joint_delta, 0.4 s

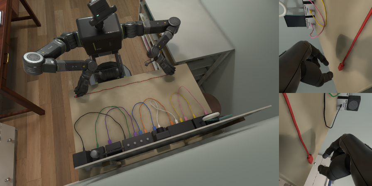R joints 133 33 -121 139 61 -113 81, 423 -258 48, 1 -78 -62, 100 1 0, 9, tips 15 30 125, 15 64 126, 7 44 74, -10 40 66, -22 39 60. L joints 129 84 -117 139 30 -97 35, 431 457 49, 0 77 -63, -100 -1 -1, 8, tips 15 -30 125, 16 -63 125, 6 -44 74, -10 -40 66, -22 -39 59. Torso joints 129. Base. Camera 954 -30 997, -39 18 -90, 30 95 6

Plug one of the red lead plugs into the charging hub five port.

R491463432489483541556504t500497500i499503500m499500500r500500500l501500500 L459498464497446526535502t500502500i500499500m500500500r500500500l500500500 T502 B500500500
